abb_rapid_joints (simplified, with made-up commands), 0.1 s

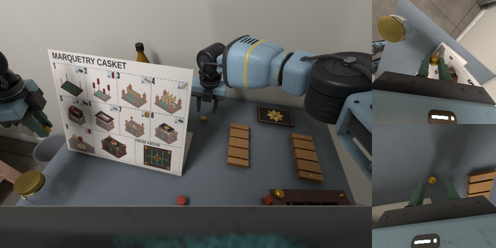R joints 96 7 -108 53 -81 75 57, 572 -77 57, 0 0 -100, -22 -98 0, 46. L joints 122 69 -118 110 -84 82 -41, 399 384 158, -1 0 -100, 98 18 0, 22. Torso joints 515. Base. Head 0 50. Camera 93 0 541, 64 0 -76, 0 -100 0
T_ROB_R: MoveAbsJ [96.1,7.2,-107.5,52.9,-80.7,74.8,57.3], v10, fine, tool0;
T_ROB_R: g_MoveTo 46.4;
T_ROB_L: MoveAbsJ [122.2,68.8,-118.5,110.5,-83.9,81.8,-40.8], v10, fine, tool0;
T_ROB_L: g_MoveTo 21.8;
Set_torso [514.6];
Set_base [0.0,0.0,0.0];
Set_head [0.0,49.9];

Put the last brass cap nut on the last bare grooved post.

T_ROB_R: MoveAbsJ [94.9,6.3,-107.9,52.2,-81.3,73.7,57.7], v50, fine, tool0;
T_ROB_L: g_MoveTo 0.0;
Set_base [-0.1,-0.1,0.0];
Set_head [0.1,49.8];
